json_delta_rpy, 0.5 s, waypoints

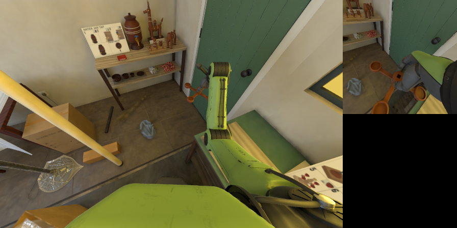R 643 -154 1100, 2 35 -94, 84 -51 -17, 27, tips 15 24 124, 24 66 125, 6 66 126, -10 42 56. Base. Camera 122 3 1584, 56 2 -83, 3 -100 0

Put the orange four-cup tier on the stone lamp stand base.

{"arm": {"position": {"x": -1.2, "y": -1.3, "z": 0.9}, "rotation": {"roll": 0.0, "pitch": 0.0, "yaw": -0.1}, "grip": 0.12, "thumb": {"thumb_x": 1.9, "thumb_y": 21.2, "thumb_z": -6.0}, "index": {"index_x": -1.5, "index_y": -9.2, "index_z": -2.8}, "middle": {"middle_x": -0.4, "middle_y": -12.2, "middle_z": -4.8}, "ring": {"ring_x": 0.0, "ring_y": -0.7, "ring_z": 0.4}}, "base": {"forward": 0.0, "left": 0.0, "turn_left": -9.1}}
